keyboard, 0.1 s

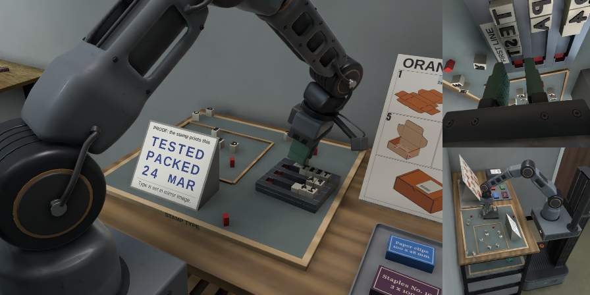R 166 394 706, -21 97 15, -60 0 -80, 24. Base. Camera 469, 0 47 88, 100 0 0

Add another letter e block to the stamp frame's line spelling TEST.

> d3 w10 k1 e1 l2 z5
